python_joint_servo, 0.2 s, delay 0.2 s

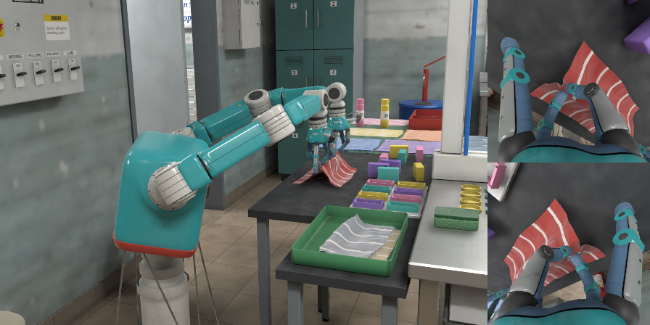R joints 130 18 -89 52 -63 87 87, 549 59 82, 12 7 -99, -89 46 -7, 0, tips 0 -2 121, 79 0 120, 0 11 121, -79 0 120. L joints 122 44 -99 44 -62 93 -4, 653 245 79, 6 -3 -100, 88 -47 7, 1, tips 0 3 121, 83 0 119, 0 -11 121, -79 0 121. Torso joints 187. Base. Camera 186 -1631 509, 6 97 -24, 100 -7 -3
right.servo_j([2.265, 0.321, -1.546, 0.909, -1.103, 1.520, 1.520])
right.gripper.move(0.000)
right.move_thumb(0.000, -0.002, 0.121)
right.move_index(0.079, 0.000, 0.120)
right.move_middle(0.000, 0.011, 0.121)
right.move_ring(-0.079, 0.000, 0.120)
left.servo_j([2.122, 0.773, -1.726, 0.776, -1.081, 1.617, -0.076])
left.gripper.move(0.001)
left.move_thumb(0.000, 0.003, 0.121)
left.move_index(0.083, 0.000, 0.119)
left.move_middle(0.000, -0.011, 0.121)
left.move_ring(-0.079, 0.000, 0.121)
torso.move(0.187)
base.move(0.000, 0.000, 0.000)

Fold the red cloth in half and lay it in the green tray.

right.servo_j([2.327, 0.335, -1.549, 0.906, -1.118, 1.558, 1.526])
right.move_thumb(0.000, 0.000, 0.120)
right.move_index(0.080, 0.000, 0.120)
right.move_middle(0.000, 0.009, 0.120)
left.servo_j([2.174, 0.807, -1.700, 0.807, -1.080, 1.609, -0.053])
left.gripper.move(0.000)
left.move_thumb(0.000, 0.000, 0.120)
left.move_index(0.087, 0.000, 0.116)
left.move_middle(0.000, -0.008, 0.119)
left.move_ring(-0.079, 0.000, 0.120)
